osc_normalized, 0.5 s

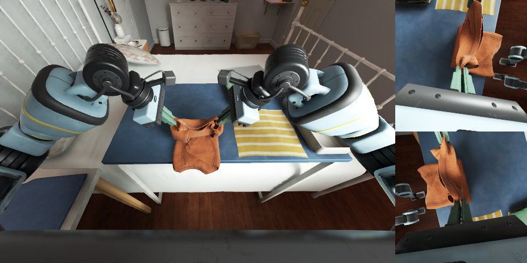R 504 -76 925, 24 42 -88, 97 -2 25, 4. L 500 82 924, 22 -41 -88, -97 0 -24, 4. Base. Head 0 52. Camera 211 0 1230, 62 0 -78, 0 -100 0

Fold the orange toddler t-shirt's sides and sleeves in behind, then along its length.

[-0.002, 0.000, 0.000, 0.000, 0.003, 0.007, 0.92, 0.000, 0.000, 0.000, 0.000, 0.000, 0.000, 0.92, 0.788, 0.000, 0.000, 0.000, 0.000]
